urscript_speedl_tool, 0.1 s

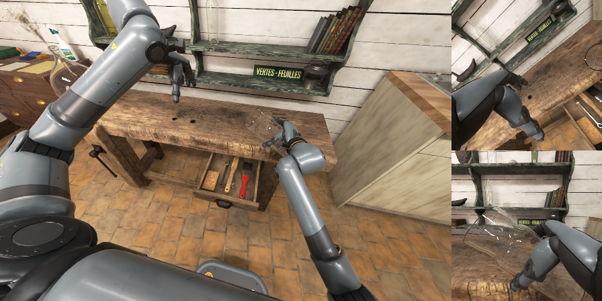R 184 415 474, -44 66 61, 45 -42 78, 95, tips 16 -12 122, 29 104 124, 6 97 126, -17 98 123. L -139 243 489, 0 100 0, -24 0 -97, 96, tips 17 13 122, 29 -106 123, 6 -107 125, -18 -107 121. Camera 1307, 0 74 67, 100 0 0

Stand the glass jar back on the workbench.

speedl(in_tool([0.022, 0.062, 0.014, -0.03, 0.62, 0.33]), a=5) # right
rq_move(42) # right
set_thumb([0.000, 0.000, 0.000]) # right
set_index([0.000, 0.000, 0.000]) # right
set_middle([0.000, 0.000, 0.000]) # right
set_ring([0.000, 0.000, 0.000]) # right
speedl(in_tool([0.000, 0.000, 0.000, 0.00, 0.00, 0.00]), a=5) # left
rq_move(0) # left
set_thumb([0.000, 0.000, 0.000]) # left
set_index([0.000, 0.000, 0.000]) # left
set_middle([0.000, 0.000, 0.000]) # left
set_ring([0.000, 0.000, 0.000]) # left
